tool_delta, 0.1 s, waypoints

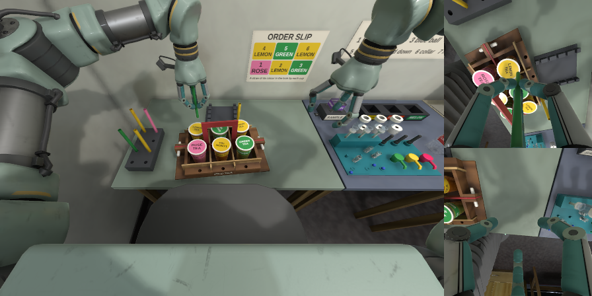R 318 298 346, 0 100 0, 91 0 -41, 77, tips 0 -47 147, 40 23 147, -40 23 147. L -91 321 417, -1 100 0, -21 0 98, 7, tips 0 11 146, 10 -5 146, -11 -6 146. Base. Head 0 54. Camera 512, 0 81 58, 100 0 0

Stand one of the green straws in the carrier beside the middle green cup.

R500499500500500500501t500500500i500500500m500500500 L427520539499499507493t500498499i496501498m503503499 B500500500 E499500
